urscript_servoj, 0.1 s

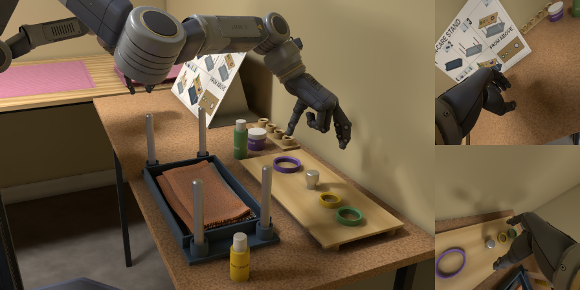R joints 42 56 -80 65 19 -74 79, 609 -341 151, 0 0 -100, 65 -76 0, 96, tips 15 -12 123, 24 102 126, 6 106 125, -10 41 66, -21 39 60. L joints 10 -19 9 114 16 -60 -22, 362 261 111, 0 0 -100, -100 1 0, 34, tips 15 -22 125, 21 -71 125, 4 -72 125, -13 -72 122, -28 -74 109. Torso joints 710. Base. Camera 101 -1065 521, 33 85 -41, 93 -37 -1
servoj([0.7359, 0.9823, -1.4049, 1.1336, 0.3352, -1.2896, 1.3783]) # right
rq_move(0) # right
set_thumb([0.015, -0.012, 0.123]) # right
set_index([0.024, 0.102, 0.126]) # right
set_middle([0.006, 0.106, 0.125]) # right
set_ring([-0.010, 0.041, 0.066]) # right
set_little([-0.021, 0.039, 0.060]) # right
servoj([0.1810, -0.3375, 0.1495, 1.9886, 0.2786, -1.0475, -0.3803]) # left
rq_move(164) # left
set_thumb([0.015, -0.022, 0.125]) # left
set_index([0.021, -0.071, 0.125]) # left
set_middle([0.004, -0.072, 0.125]) # left
set_ring([-0.013, -0.072, 0.122]) # left
set_little([-0.028, -0.074, 0.109]) # left
set_torso([0.710])
set_base([0.000, 0.000, 0.0000])

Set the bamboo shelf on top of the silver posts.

servoj([0.7343, 0.9764, -1.4066, 1.1256, 0.3303, -1.2806, 1.3805]) # right
set_thumb([0.015, -0.009, 0.124]) # right
set_index([0.024, 0.104, 0.124]) # right
set_middle([0.007, 0.106, 0.125]) # right
set_index([0.021, -0.071, 0.126]) # left
set_middle([0.004, -0.072, 0.126]) # left
set_base([0.000, 0.000, 0.0002])
